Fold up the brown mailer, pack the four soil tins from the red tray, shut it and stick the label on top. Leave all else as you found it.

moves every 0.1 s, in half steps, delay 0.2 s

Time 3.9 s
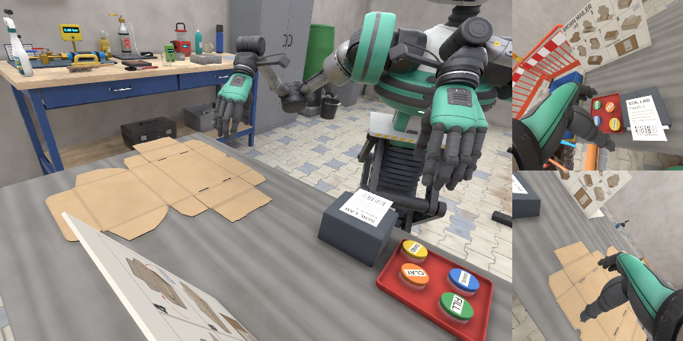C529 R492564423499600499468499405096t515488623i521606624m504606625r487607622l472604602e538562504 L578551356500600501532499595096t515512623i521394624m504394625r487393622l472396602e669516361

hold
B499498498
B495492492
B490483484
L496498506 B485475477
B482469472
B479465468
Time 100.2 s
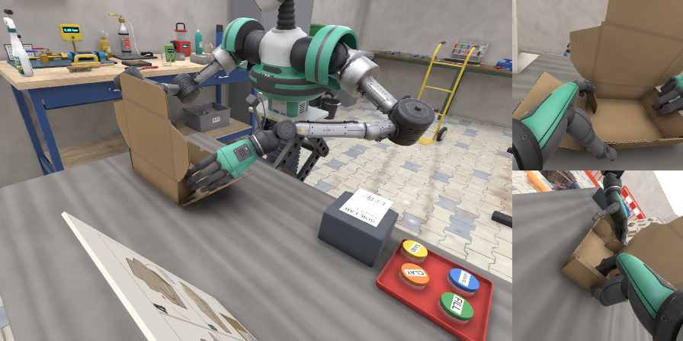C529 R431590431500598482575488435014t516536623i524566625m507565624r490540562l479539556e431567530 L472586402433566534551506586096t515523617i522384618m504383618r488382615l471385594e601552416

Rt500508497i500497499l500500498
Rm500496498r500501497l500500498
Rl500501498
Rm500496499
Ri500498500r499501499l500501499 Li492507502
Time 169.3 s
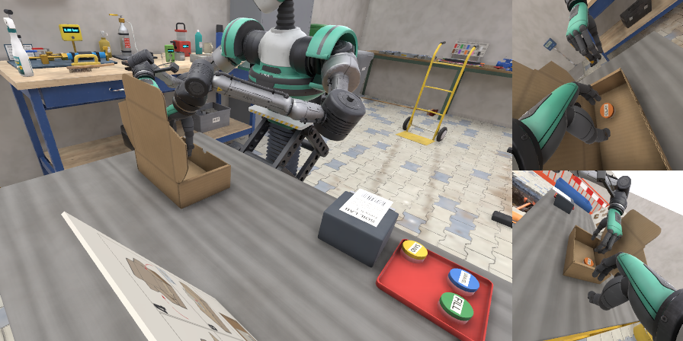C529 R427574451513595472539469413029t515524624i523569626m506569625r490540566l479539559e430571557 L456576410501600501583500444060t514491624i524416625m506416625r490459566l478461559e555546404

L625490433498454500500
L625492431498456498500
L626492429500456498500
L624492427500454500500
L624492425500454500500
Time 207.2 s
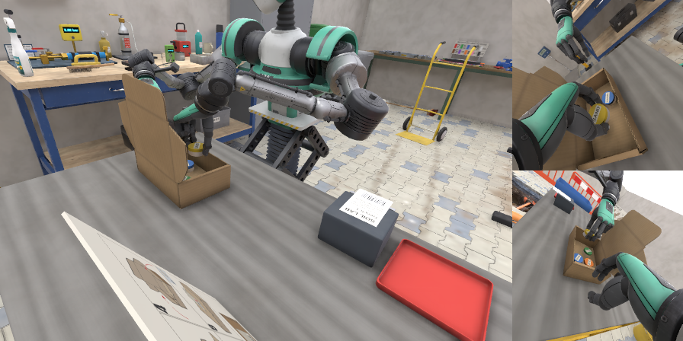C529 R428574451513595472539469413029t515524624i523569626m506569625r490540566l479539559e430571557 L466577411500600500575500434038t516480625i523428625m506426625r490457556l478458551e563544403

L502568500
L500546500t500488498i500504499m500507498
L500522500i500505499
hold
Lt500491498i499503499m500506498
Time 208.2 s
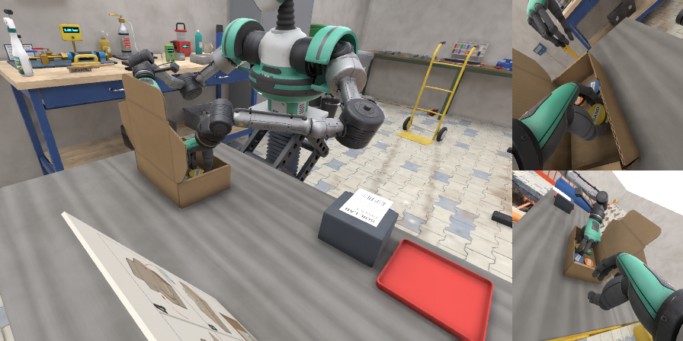C529 R428574451513595472539469413029t515524624i523569626m506569625r490540566l479539559e430571557 L466596412500600500575500434038t516480624i523428625m506426625r490457556l478458551e564551405

Rt500502500i500497500m500498500r500500499 Lt500501500i500499500m500499500
Rt501506499i500496499m500497499 Lt500501500i500498500m500498500
Rt502517495i499491497m500492497r500500497l500500498 Lt500502500i500497500m500498500
Rt500500501i500499500m500499500r500500501l500500501 Lt500503500i500497500m500497500
Rt500506498i500497499m500496499r500500499l500500499 Lt500508500i500492500m500492500r500502503l500501501
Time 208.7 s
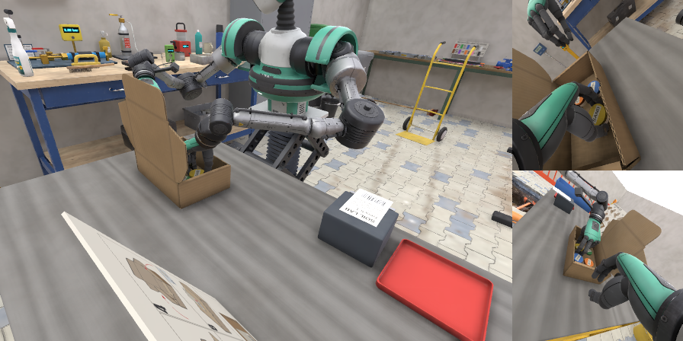C529 R428574451513595472539469413022t515529623i523565625m506566625r490540566l479539559e430571557 L466596412500600500575500434042t516482624i524427625m506424625r490457556l478458551e564551405

Rt499490503i501506502m500504502r500500502l500500501 Li500492500m500492500r500503504l501502505
Rr500500501 Li500493500r500502506l500501504
Rt499492502 Li500497500l500501502
Ri500501500 Ll500500502
Lr500500502
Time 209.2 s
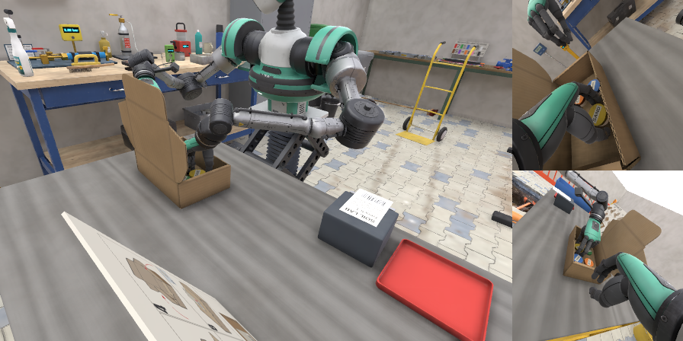C529 R428574451513595472539469413019t515531624i524565625m506565625r490540566l478539559e430571557 L466596412500600500575500434058t515490624i524417625m506416625r490460560l478460555e564551405

R504500490504496502500 L500478500r500500502
R513502474510488506500 L500438500r500500502l500500502
R519502460514482510500 L500410494500498500500r500500502
R521504456516480512500 L504408484502492500500
R521504456516480512500 L517422462508474500500l501500501
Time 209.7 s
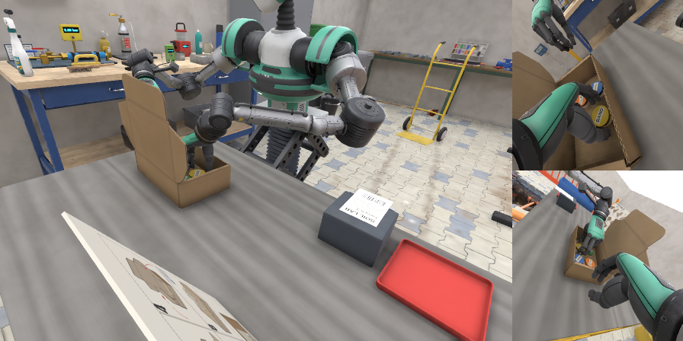C529 R428574449512596476543473414023t515528624i524566625m506566625r490540566l478539559e429570553 L466591412500600500575500434060t516491624i524416625m506415625r490460564l478460557e564549405

R521504458516478512500 L533442433512450502500e554470495
R521504458516478510500 L552462415516432504500
R521504458516480510500 L566472413520424506500l500501501
R519512466512484510500 L570486413522424508500
R510518478508488506500 L566490403522428510500
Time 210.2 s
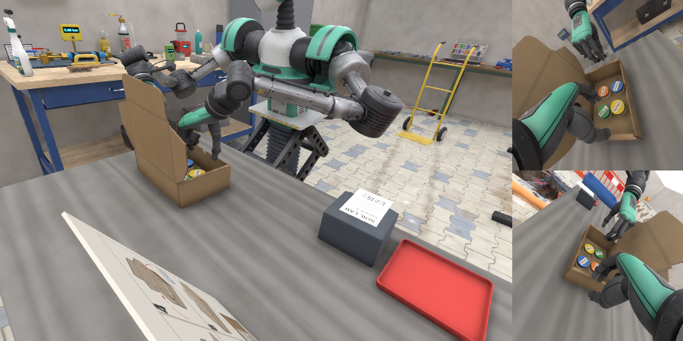C529 R433575438505600492561490421023t515528624i524566625m506566625r490540566l478539559e427563534 L471573399497600507592505461060t515491624i524416625m506415625r490460566l479460559e574542403

R504524488504492502500 L548496393522432510500
R502524490504494502500 L526500383522440510500
R502528492 L492498396524448511500
R502530496 L454492427528454513500e456510485
R500532500 L434486477526464511500
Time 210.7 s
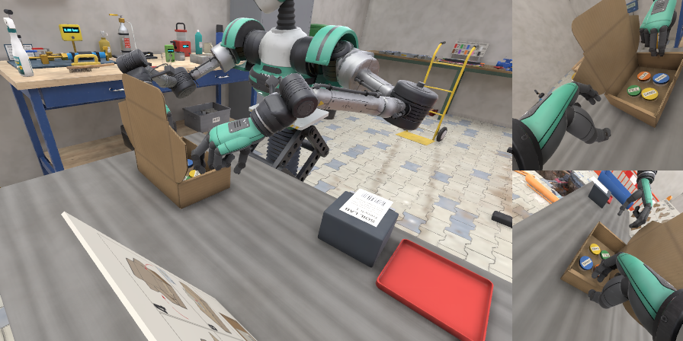C529 R436580433501600500569499427023t515528624i524566625m506566625r490540566l478539559e429561525 L485571374480596520596514525060t516491624i524416625m506415625r490460566l479461560e591538407

R498532502 L441486527518480508500
R500524502 L463488545508492504500
L485494530
hold
hold
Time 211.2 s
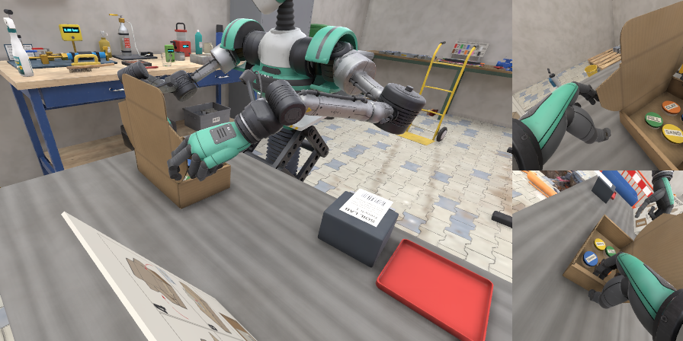C529 R436588432500600500569500428023t515528624i524566625m506566625r490540566l478539559e430564526 L473568369467589531584514552060t516491624i524416625m506415625r490460566l479461560e584540405

L498500500500500500500
hold
hold
hold
hold
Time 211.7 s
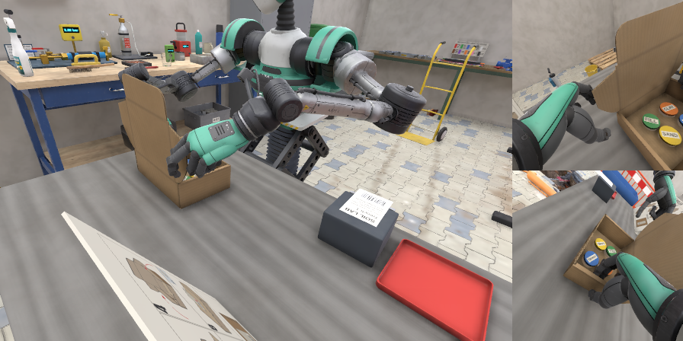C529 R436589432500600500569500428023t515528624i524566625m506566625r490540566l478539559e430564526 L472568370467589530584514552060t516491624i524416625m506415625r490460566l479461560e584540405

R500498500
hold
R502498500
R502498500
hold
Rt500503500i500498500m500498500
Rt500505500i500496500m500496500
Rt500505500i500496500m500495500
Rt500504500i500495500m500495500
Rt500504500i500495500m500495500
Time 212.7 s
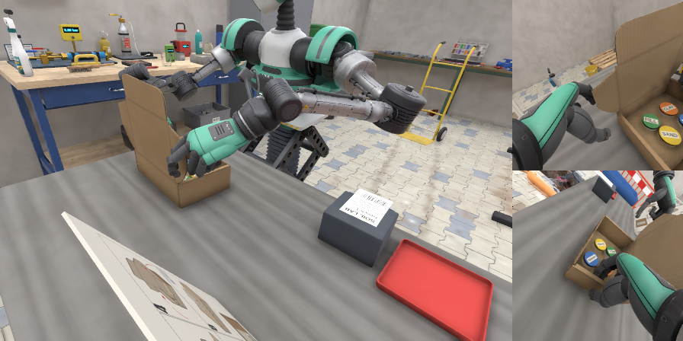C529 R436588432500600500569500428018t515530624i524564625m506564625r490540566l478539559e430564526 L472568370467589530584514552060t516491624i524416625m506415625r490460566l479461560e584540405

Rt500504500i500495500m500495500
Rt500504500i500495500m500495500
Rt500501500i500498500m500499500
Rt501513496i499494498m500494497r500500499l501500499
Rt503526489i497489495m499489494r500500497l501500497
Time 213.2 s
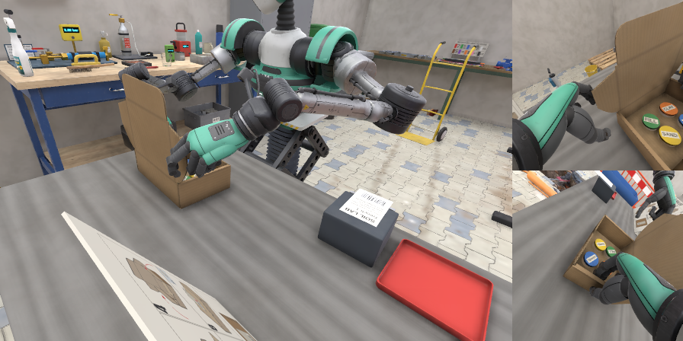C529 R437588432500600500569500428007t515535625i524557626m506557626r490540566l478539559e430564526 L472568370467589530584514552060t516491624i524416625m506415625r490460566l479461560e584540405

R500502502t504534482i497484492m499485491
R500508502t504533483i497485493r500500497l500500497
R500516500i496483493m498484492r500500497
R502524500i495484493r500500497l500501498
R500532502r500500497l501501498
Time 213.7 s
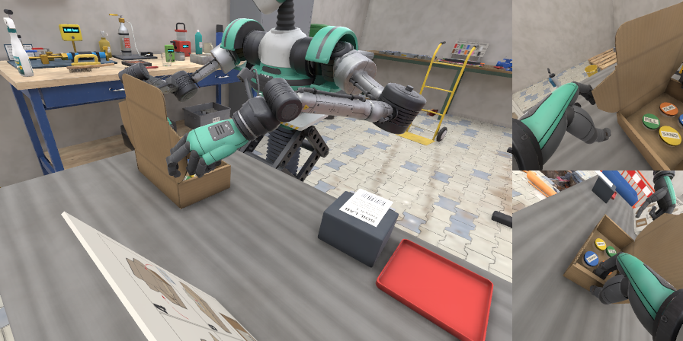C529 R436589432500600500569500428003t516537624i525556625m509556624r490540563l479540556e430564526 L472568370467589530584514552060t516491624i524416625m506415625r490460566l479461560e584540405

R498534500
R498532500t505533484r500501497l500501498
R498532500
hold
Rr500501499l500501499 L500502498
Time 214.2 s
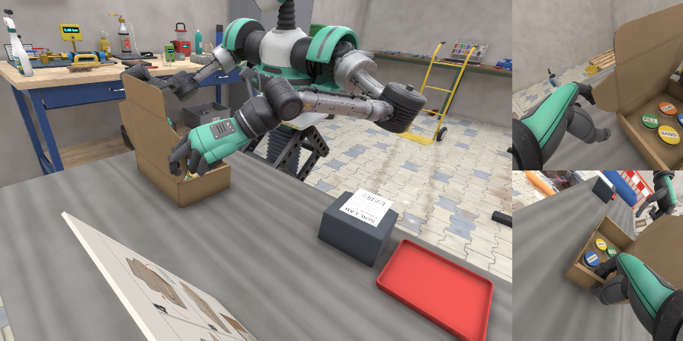C529 R437589432500600498569499428003t515537624i522555625m507555624r490540559l479541553e430564526 L473567371467589530584514552060t516491624i524416625m506415625r490460566l479461560e584540405

L514502510498506500500
L529504525494514500500
Rr499501499l500500499 L537506531488528502500
L535508529484540502500
L523510524482544502500
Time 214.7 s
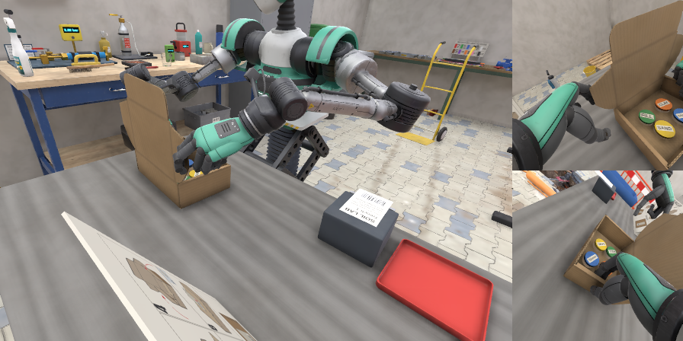C529 R437589432500600499569499428003t515537624i522555625m507555624r490542557l478542551e430564526 L476568374468590530586515548060t516491624i524415625m506415625r490460566l479461560e588539406

L512510522480546502500
L500506520476546501500i501503500
L492502516472544503500
L484500514472542507500i502503500
L476498511472538511500e476506493
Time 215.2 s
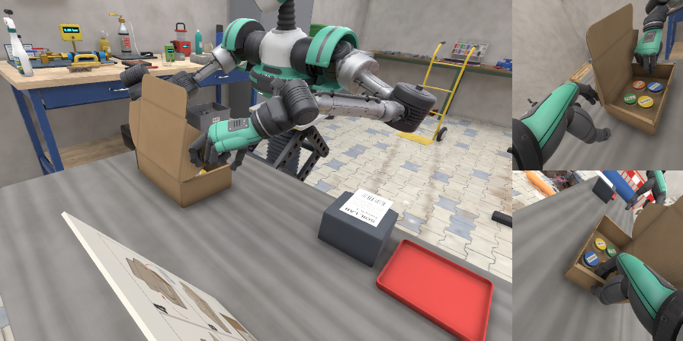C529 R437589432500600499569499428003t515537624i522555625m507555624r490542556l478542551e430564526 L482569380476594523597523510061t516491624i523414625m506415625r490460566l479461560e591540407

L464500517478526520500i502501501
L456504521483510528500
L450512523493490534500i502498500
L446520521501476536500i502497500
L446522515505468532500
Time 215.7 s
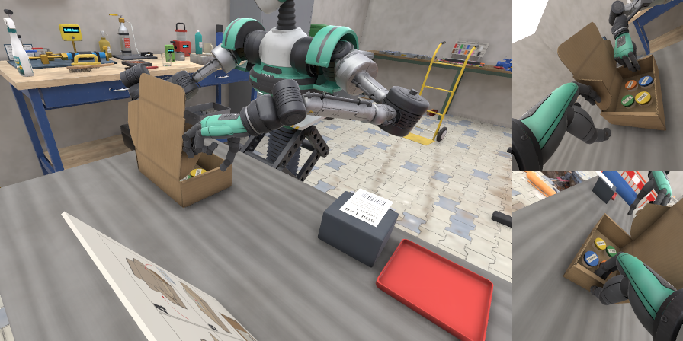C529 R437589432500600499569499428003t514537624i522555625m507555624r490542556l478542551e430564526 L476569383466594509591535480057t515491624i524419626m505418625r490460566l479461560e588542407

L448524507503466526500i499498500m502494501
L454518499500468518500m502493501
L462516497500472514500m501493500
L474506497500482510500m501493500
L496498498500500500500
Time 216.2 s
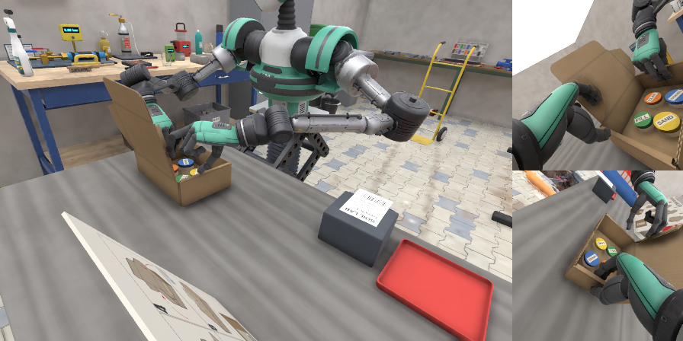C529 R437589432500600498569499428003t514537624i522555624m507555624r490542556l478542551e430564526 L464573386443582497582557503059t515491624i524415626m507418625r490460566l479461560e591546409

L512492498500516492500m500494501
L520488498500522488500
L528486497500528484500m499496501
L538482491501534476500
L546484483499536470500m499499500
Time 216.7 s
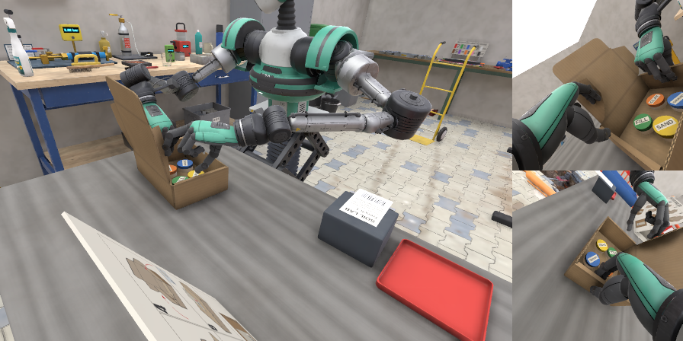C529 R437589432500600499569499428003t515537624i522555625m507554624r490542556l478542551e430564526 L464572387443582498582557502061t516491624i524415626m507413626r490460566l479461560e592545409

L551486471499532464500
L547490461507516462500m500501500
L537492455519494464500m500502500
L523496462521484474500m500503499
hold
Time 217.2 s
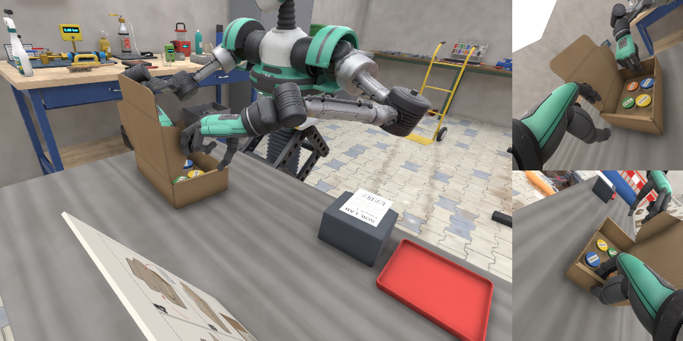C529 R437589432500600498569499428003t515537624i522555625m507554624r490542556l478542551e430564526 L477568382467594510592534480062t516491624i524415626m506412626r490460566l479461560e588542406

L500502494504496496500
hold
hold
L496502496
L496510498500510506500
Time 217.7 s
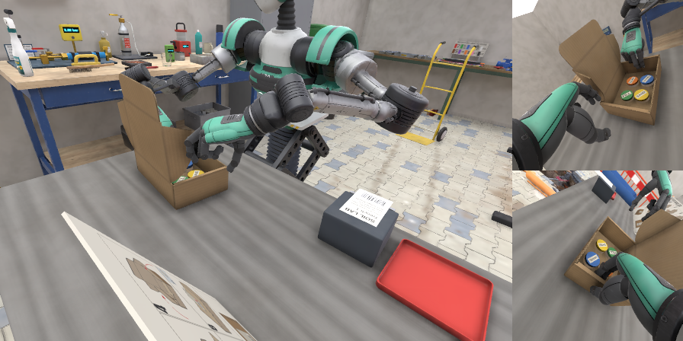C529 R437589432500600498569499428003t515537624i522555625m507554624r490542556l478542551e430564526 L481568378477596516596525490060t515491624i524415626m506415625r490460566l479461560e586540405

L494524504500526516500
L492536508501540524500
L492540508501544526500
L492540508503544528500
L492540510503544528500
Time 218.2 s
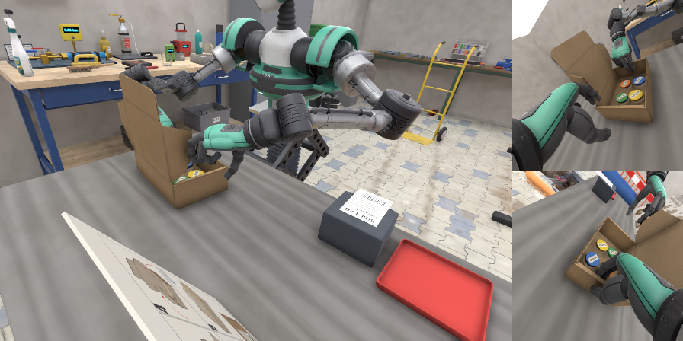C529 R437589432500600498569499428003t515537624i522555625m507554624r490542556l478542551e430564526 L480572380469592522589537472060t515491624i524415626m506415625r490460566l479461560e584544406

L492542508501540524500
L492544506500536520500
L494544502500526514500
L496544500
L496542498
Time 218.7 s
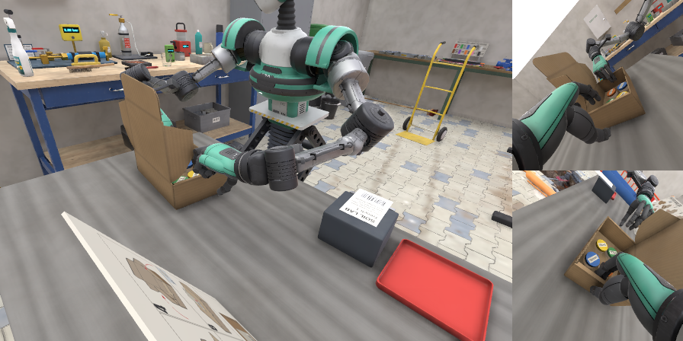C529 R437589432500600499569499428003t515537624i522555625m507554624r490542556l478542551e430564526 L478582383459584536563555445060t515491624i524415626m506415625r490460566l479461560e571553407

L498540498500500500500
L498538498i500502500m500502501
Lm500505502
Li499507500m500508502
L494530502i499508500m500510502
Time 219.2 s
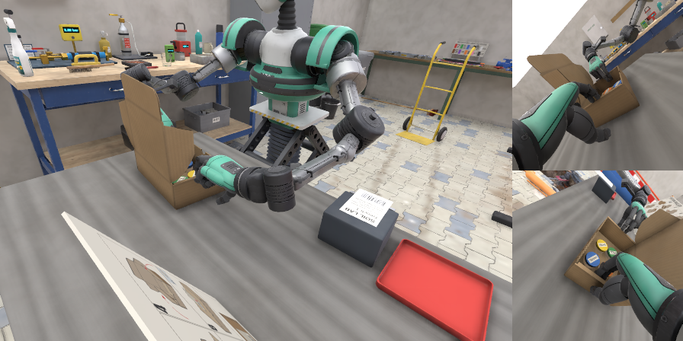C529 R437589432500600498569499428003t515537624i522555625m506554624r490542556l478542551e431564526 L479587382456581538559558444066t515491624i524410625m506409624r490460566l479461560e566556408

Li499510500m500511501
Rt502518494i499492497m499493497 Li500510500m500513501
Rt501500500i500499500m500499500 Li500511500m500514501
Rt500499500i500501500m500501500 L494530500i500511500m500514501
Rt500499500i500501500m500501500 Li499512500m500515500
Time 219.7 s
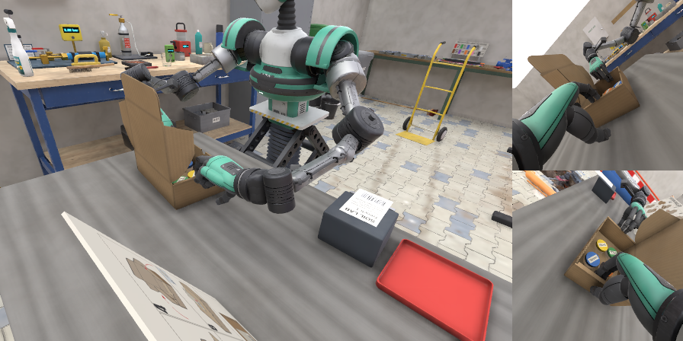C529 R437589432500600498569499428004t515536624i522555625m506555624r490542556l478542551e431564526 L478587383455580539558559445065t515491624i524411625m506410625r490460566l479461560e566556408

Rt500499500i500502500m500502500 Lm500516500
Rt500498500i500503500m500503500 Li499513500m500517500
Rt500492499i500509500m500510500r500497504l500499501 Lm500517500
Rt500487500i501514501m500515501r500498508l501498505 Li499513500m499518500
Rt500484500i501518500m500518501l501498504
Rt500483500i501518500m500518500r501499508l501498506 Li498512500m499518499
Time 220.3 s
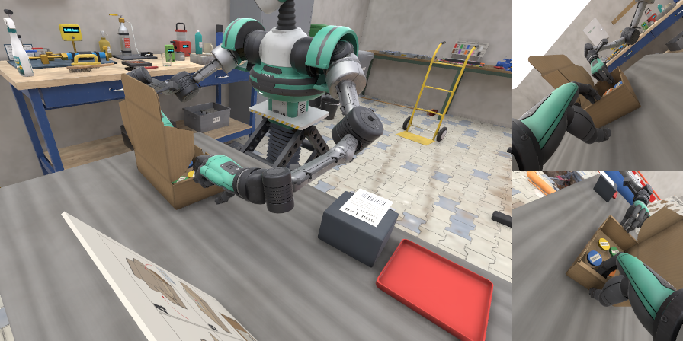C529 R437591432499600499569499428014t515531624i522561625m506560624r490542555l478542551e431565526 L478587383455580539558560445063t515491624i524414625m507412625r490460566l479461560e566556408

R496520498504500498500m500512500r500500512 Lm500518499
Rr500500512l500500504
Ri500502500l500500502 Li499511500
Rm500501500r500502510 Lm500518498
Lm500518498
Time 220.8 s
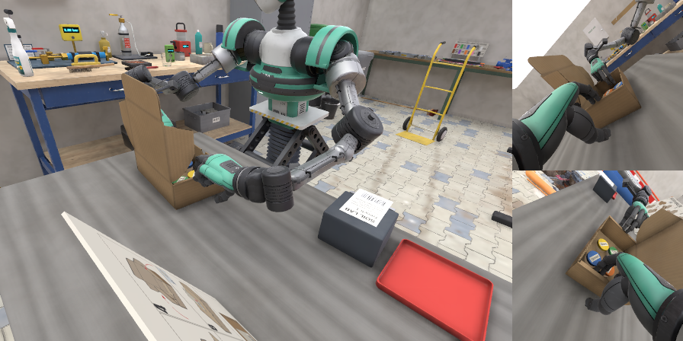C529 R437590433499600497569499428058t515510624i524583625m506584625r490539563l478539558e431565527 L478586383455580539558560444061t515491624i523416625m506414626r490460566l479461560e566556408

Rr499503509
Rr499503509 Lm500518498
Lm500519498
R500518494508502498500
R502504494508506498500
R502482492506506498500 Li500510500
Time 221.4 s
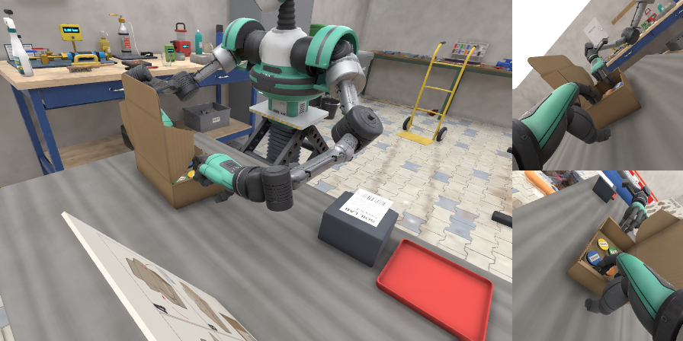C529 R436590433499600497569498428060t515509624i524584625m506584625r490539566l478539559e430565528 L478586383455580539558560444060t515491624i523416626m506414625r490460566l479461560e566556408

R500452492504504498500r500502505
R498432492502504498500r500501500
R498434490502508500500r500499496 Lm499520497
R502444484500516500500r500499495
R505448476498526500500r500499496 Li498510499m499520497
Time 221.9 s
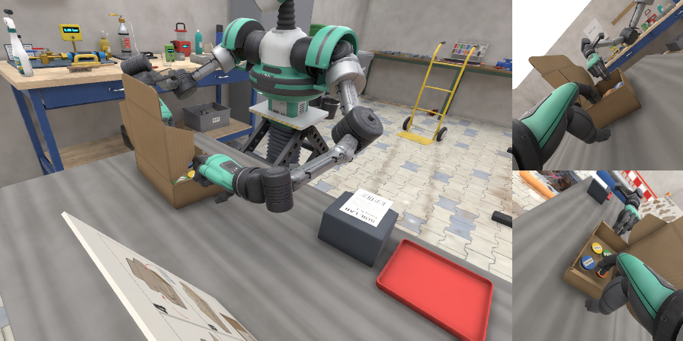C529 R437581433500600499566499425060t515509624i524584625m506584625r490542574l478539559e429562526 L478586383455580539558560444061t515491624i524416626m507414626r490460566l479461560e566556408

R507446472496534498500 Lm499520497
R507446470496538498500r500500498 Li499509499
R509442470496538500500r500500498
R509440472498540498500 L500536496496498488500i499508500
R509440474498540498500r500499499 Lm499520497
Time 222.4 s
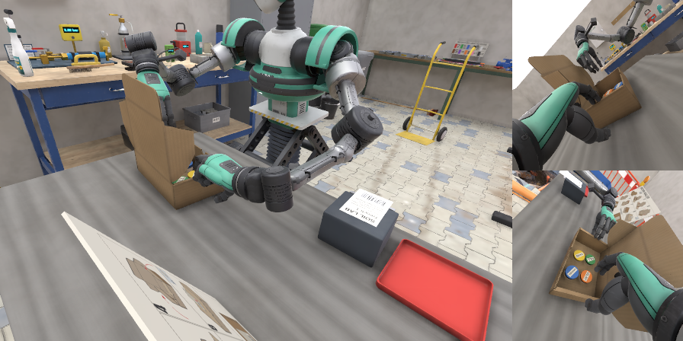C529 R439566428500600497546497411060t515509624i524584625m506584625r490541568l478539559e428558522 L478586383455580539558560444060t515491624i524417625m506415625r490460566l479461560e566556408

R507440476498540498500
R507440476498540496500 Li499508500
R505438476500540496500 Li499507500
R501438476500540496500
R497438474500540496500
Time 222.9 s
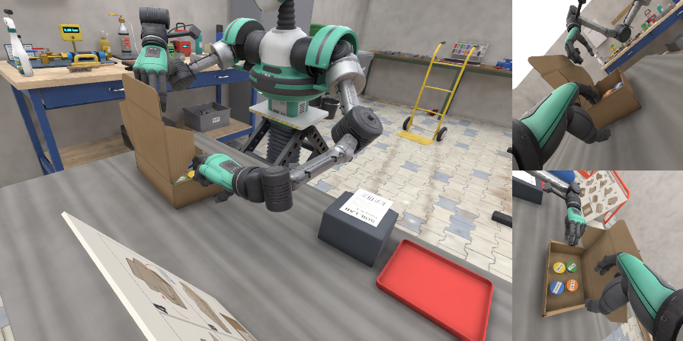C529 R441549423501600494512494401060t515509624i524584625m506584625r490540566l478539559e428551516 L478586383455580539558560444059t516490624i523416625m506416625r490460566l479461560e566556408

R493442474502540496500e501440472 Li500507500
R489444472504542496500e494422480 Lm500519497
R483446470504542496500e496414482
R479452468504542496500e502414482 Le506498498
R477460468506540496500e510414482
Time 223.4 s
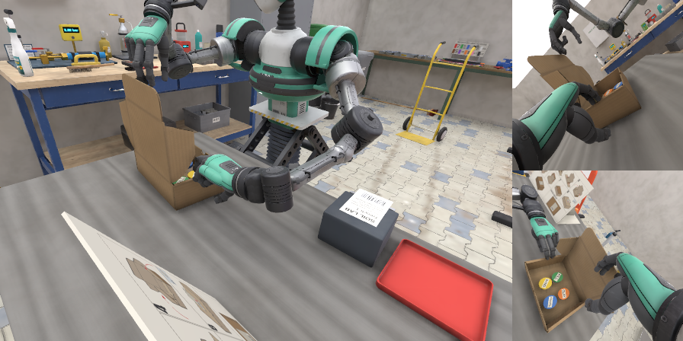C529 R441533418502600495476496403060t515509624i524584625m506584625r490540566l478539559e429537509 L478586383455580540558560444059t516490624i523416625m506416625r490460566l479461560e565556408

R473468465508540496500e520420478
R473480465510540496500e533438471 Li500506501
R475498465510540496500e541458461 Lm500518498
R481514470512536498500e541474467
R489530476512530500500
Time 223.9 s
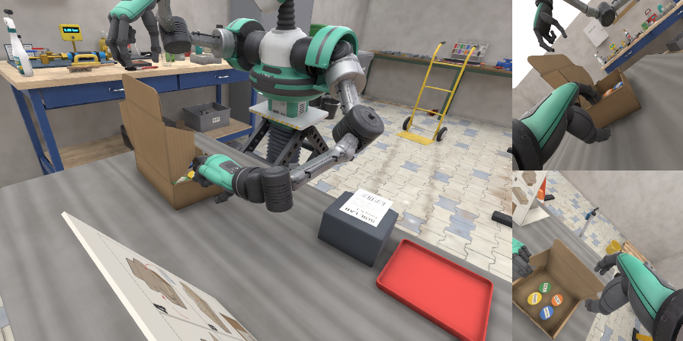C529 R436522411506600500442503418060t515509624i524584625m506584625r490540566l478539559e433516503 L478586383455580539558559445059t516490624i524416625m506416625r490460566l479461560e566556407

R494530484510522500500 Li499506500
R496518490
hold
hold
Lm499518497
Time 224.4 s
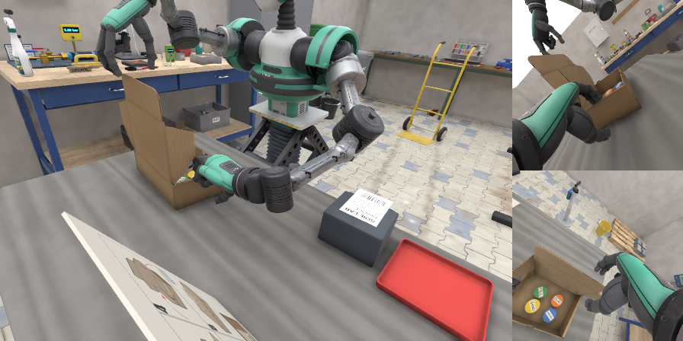C529 R434527407508599507425510435060t515509624i524584625m506584625r490540566l478539559e441512496 L478586383455580539558560445060t516490624i524416625m507415626r490460566l479461560e566555407

hold
R496506492
R496508490
R496508490
R496506492
Li499505500
